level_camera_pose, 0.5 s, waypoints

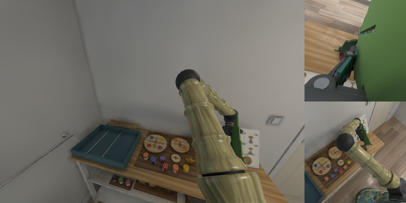R 529 569 502, -12 84 -53, -97 1 24, 6. Camera 828, 0 40 92, 100 0 0
R632642375488584447403501524006

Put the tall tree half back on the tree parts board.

R641632375492593465403501526000
